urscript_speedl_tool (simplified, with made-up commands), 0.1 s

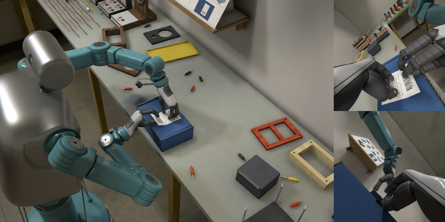R -61 1081 1029, 82 37 43, 28 -93 26, 20, tips 15 27 126, 21 62 126, 4 62 125. L -6 1095 1064, -6 100 3, -72 -6 69, 23, tips 15 -28 124, 22 -66 126, 4 -65 125. Base. Camera 1969, 0 71 70, 100 1 0

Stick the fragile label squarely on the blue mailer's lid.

right: speedl(in_tool([0.000, 0.000, 0.000, 0.00, 0.00, 0.00]), a=5)
right: rq_move(219)
right: set_thumb([-0.003, 0.012, -0.001])
right: set_index([0.000, 0.000, 0.000])
right: set_middle([0.000, 0.000, 0.000])
left: speedl(in_tool([0.000, 0.000, 0.000, 0.00, 0.00, 0.00]), a=5)
left: rq_move(177)
left: set_thumb([0.000, 0.000, 0.000])
left: set_index([0.000, -0.017, -0.002])
left: set_middle([0.000, 0.000, 0.000])
set_base([0.000, 0.000, 0.00])
